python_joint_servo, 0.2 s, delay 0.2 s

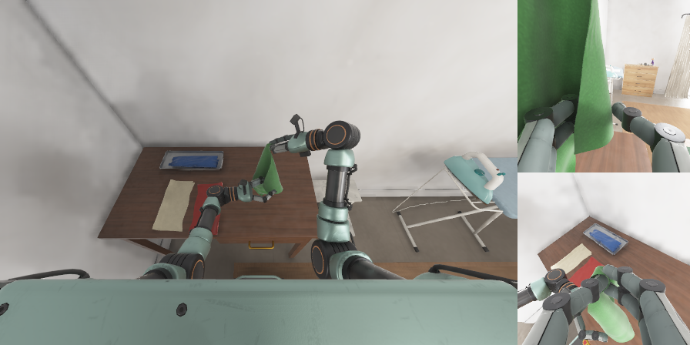R joints 18 -8 115 36 -98 63, 548 -54 1247, 42 68 -60, 75 -63 -20, 0, tips 0 -3 145, 12 7 148, -12 6 146. L joints 12 -7 59 87 -77 -20, 491 -60 1054, 17 -99 0, -99 -17 0, 20, tips 0 18 144, 12 -19 146, -12 -19 146. Torso joints 937. Base. Head 0 55. Camera 125 -6 1693, 57 0 -82, 0 -100 0
right.servo_j([0.310, -0.132, 2.006, 0.628, -1.706, 1.093])
right.gripper.move(0.000)
right.move_thumb(0.000, -0.003, 0.145)
right.move_index(0.012, 0.007, 0.148)
right.move_middle(-0.012, 0.006, 0.146)
left.servo_j([0.201, -0.124, 1.032, 1.524, -1.348, -0.344])
left.gripper.move(0.020)
left.move_thumb(0.000, 0.018, 0.144)
left.move_index(0.012, -0.019, 0.146)
left.move_middle(-0.012, -0.019, 0.146)
torso.move(0.937)
base.move(0.000, 0.000, 0.000)
head.move(0.001, 0.959)

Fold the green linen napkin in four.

right.move_thumb(0.000, 0.010, 0.139)
right.move_index(0.012, -0.006, 0.142)
right.move_middle(-0.012, -0.003, 0.142)
left.gripper.move(0.009)
left.move_thumb(0.000, 0.013, 0.145)
left.move_index(0.012, -0.012, 0.147)
left.move_middle(-0.012, -0.013, 0.146)
head.move(0.002, 0.959)
